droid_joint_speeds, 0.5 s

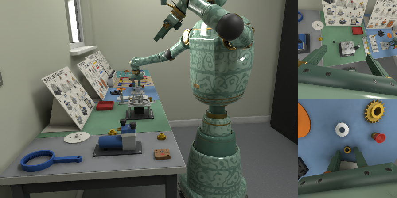R joints 8 65 -6 76 96 -98 -80, 361 -600 836, -1 0 -100, -99 -16 1, 36. L joints 103 47 -60 130 118 -102 -96, 421 108 1250, 52 -41 -75, -55 -83 7, 110. Torso joints 358. Base. Camera 821 1164 1268, -29 -92 -28, -95 31 -3

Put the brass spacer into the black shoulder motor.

[0.01, -0.01, -0.01, -0.01, -0.01, 0.00, -0.01, 1.00, 0.00, 0.00, 0.00, 0.00, 0.00, 0.00, 0.00, 0.00, 0.000, 0.000, 0.000, 0.000]
